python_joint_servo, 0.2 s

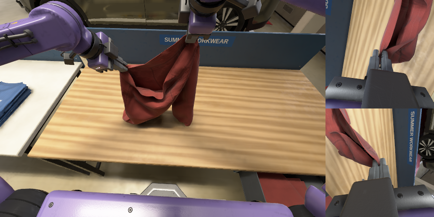R joints 138 29 82 97 -47 -103 9, 510 -58 1288, 58 3 -81, 81 0 58, 4. L joints 146 58 57 117 -51 -70 -17, 510 168 1177, 48 -32 -82, -87 -8 -48, 8. Torso joints 765. Base. Head 3 54. Camera 123 4 1471, 58 3 -81, 5 -100 0
right.servo_j([2.403, 0.501, 1.435, 1.686, -0.815, -1.802, 0.154])
right.gripper.move(0.004)
left.servo_j([2.549, 1.011, 0.987, 2.040, -0.894, -1.218, -0.299])
left.gripper.move(0.008)
torso.move(0.765)
base.move(0.000, 0.000, 0.000)
head.move(0.050, 0.949)

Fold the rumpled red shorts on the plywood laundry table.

right.servo_j([2.404, 0.502, 1.436, 1.687, -0.815, -1.802, 0.155])
right.gripper.move(0.001)
left.servo_j([2.457, 1.019, 0.978, 2.073, -0.938, -1.063, -0.341])
left.gripper.move(0.004)
